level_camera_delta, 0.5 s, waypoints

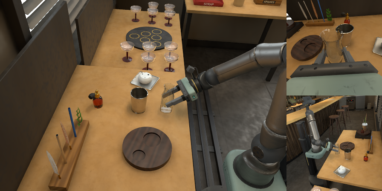R 133 703 755, -87 45 -21, -19 7 98, 53. Base. Camera 1653, 3 67 74, 100 -4 0

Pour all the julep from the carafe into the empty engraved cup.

R505527513509498499490 B500500500
